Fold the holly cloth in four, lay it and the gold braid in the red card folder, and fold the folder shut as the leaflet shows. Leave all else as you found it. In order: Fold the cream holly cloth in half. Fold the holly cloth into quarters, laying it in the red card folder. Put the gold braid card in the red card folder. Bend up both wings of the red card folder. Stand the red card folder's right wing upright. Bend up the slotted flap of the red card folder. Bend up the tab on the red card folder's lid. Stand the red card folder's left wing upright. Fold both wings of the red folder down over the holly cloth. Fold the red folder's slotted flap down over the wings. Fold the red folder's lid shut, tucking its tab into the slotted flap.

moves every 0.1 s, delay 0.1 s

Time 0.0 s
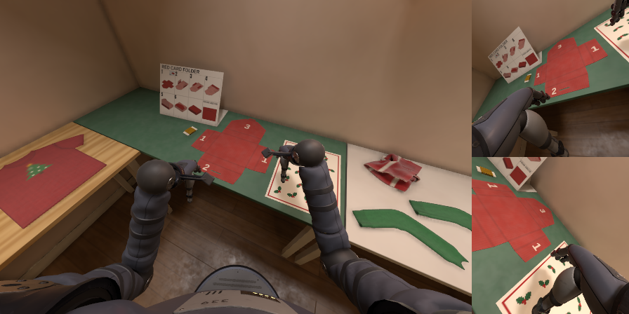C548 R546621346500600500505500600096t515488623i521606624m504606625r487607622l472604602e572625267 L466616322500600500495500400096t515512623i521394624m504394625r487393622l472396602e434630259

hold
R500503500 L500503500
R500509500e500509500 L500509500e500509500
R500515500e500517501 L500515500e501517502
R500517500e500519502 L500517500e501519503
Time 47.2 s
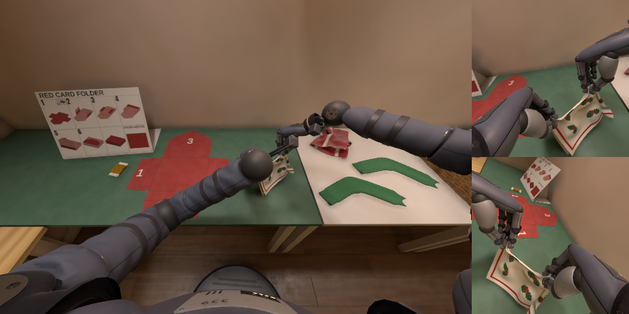C548 R545610357488598484423501564000t516535624i522548625m504545624r488547621l472549609e620552289 L522610337535593513537499407000t514461624i522450625m504451626r488453621l472451610e452613293

R458496488497509498500 L451495498497512498500e434488505
R452498487497510498500 L446497497497509499500t503481493i498513495m500506497e437492494
R452498486497510499500 L446499496497508500500t503483494i498512495e443495485
R453498486497511499500 L447499496497508501500
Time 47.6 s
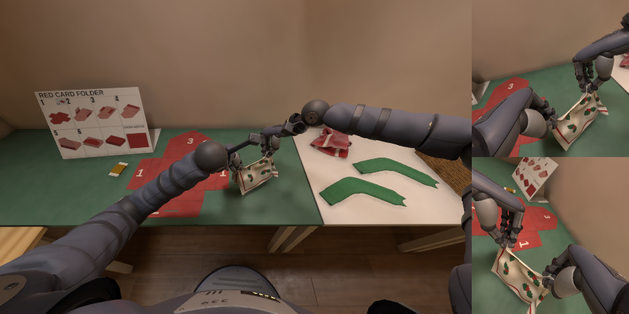C548 R527608351489598482432506573000t516535624i522548625m504545624r488547621l472549609e614546295 L502608335539592503522495403000t514461624i523451625m504451626r488453621l472451610e427609294

R453499486497511499500 L447499496496507501500
R452499486497511499500 L447499497496507501500
R452499486496511499500 L447500497496507501500
R451499486494512499500 L447499497495508501500
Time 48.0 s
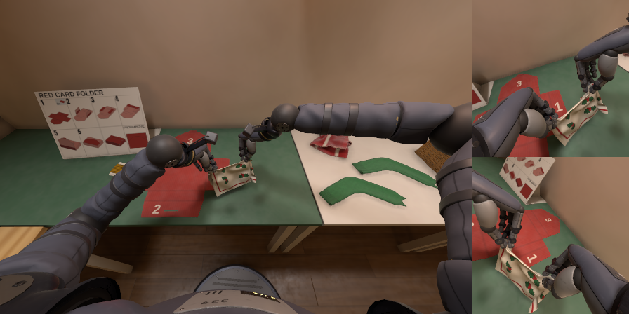C548 R507607345488597479444511582000t516535624i522548625m504545624r488547621l472549609e602541303 L479607333538592494511490401000t514460624i522450626m503451626r488453621l472451610e404605284

R451499486493512499500e455493519 L448499496493509502500
R450500485492512498500e452493517 L448499496491509503500
R450500485490512498500e448498515 L449500495489509504500
R450500484488511499500e450500511 L449500494488509505500
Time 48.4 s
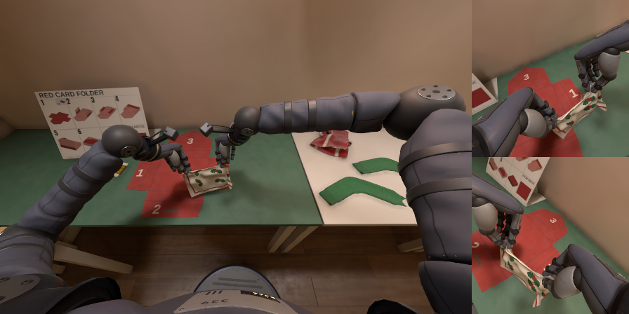C548 R486607338486595471459522589000t516535624i522548625m504545624r488547621l472549609e583539311 L456607331533592480499479402000t514460624i522450626m503451626r488453621l472451610e386596272

R450500484487511499500t501514494i497489495m501497498 L450500495487508505500t503482493i497513495
R450499486487511499500t501518493i497487494m501496498 L450499497487508506500t503484494i498512495
R452500489487510500500t501513496i499489496m501497499e454523504 L452500501487508507500
R466505500491507501500e469530502 L464505511491507505500
